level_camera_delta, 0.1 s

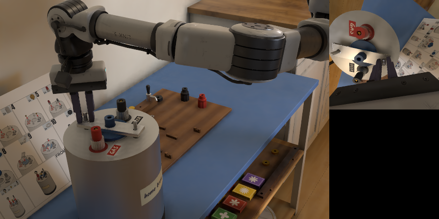R -198 485 809, 0 100 0, -99 0 -11, 15. Base. Camera 776, -2 51 86, 100 5 0

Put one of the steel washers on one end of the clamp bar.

R500501500500500500513 B500500500
